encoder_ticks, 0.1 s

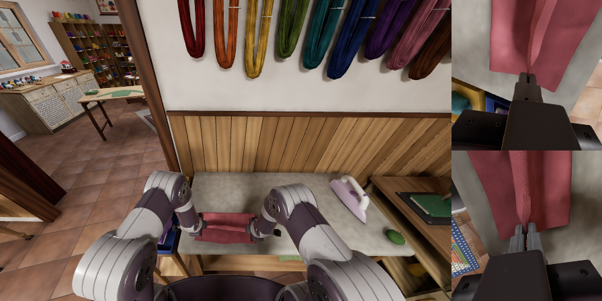R joints -11 4 80 89 2 -14 -82, 382 -126 919, 34 5 -94, 94 0 34, 7. L joints -10 18 62 98 3 -18 -84, 401 138 920, 35 -5 -94, -94 1 -35, 2. Torso joints 830. Base. Camera 39 12 1719, 78 0 -63, 0 -100 1
1928,2099,2958,3056,2069,1892,1115,7,1930,2248,2750,3159,2086,1845,1092,2,830,0,0,2048

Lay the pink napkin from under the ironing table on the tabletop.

1927,2120,2976,3042,2050,1866,1136,6,1928,2267,2766,3150,2086,1819,1094,3,831,0,0,2048
